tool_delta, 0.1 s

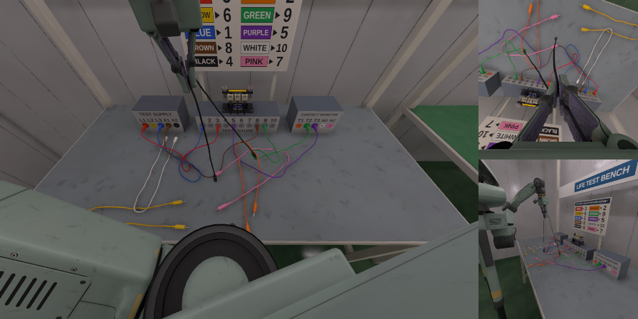R -102 151 323, -5 98 21, -97 0 -23, 2. Base. Head -18 52. Camera 527, 0 79 62, 100 0 0

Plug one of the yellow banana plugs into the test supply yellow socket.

R499467491501495506498 B500500500
